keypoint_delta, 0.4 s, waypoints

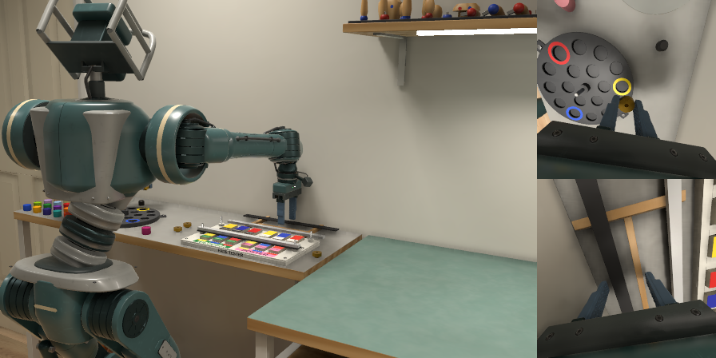R 63 483 1793, 0 100 0, -51 0 -86, 63. L -429 415 1966, 0 100 0, 70 0 72, 25. Base. Camera 514, 0 19 98, 100 -1 0

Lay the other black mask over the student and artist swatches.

R499508500477500461523500536 L500500500482501482517501518 B500500500
